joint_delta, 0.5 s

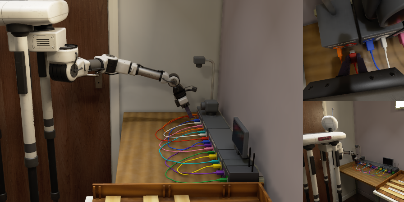R joints -67 86 105 69 -90 -49 -4, 857 341 53, 44 0 -90, 1 -100 0, 20. Torso joints 680. Base. Camera 590 -1668 728, 2 96 -28, 100 -2 1

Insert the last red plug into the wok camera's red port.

R508494498487502502505480
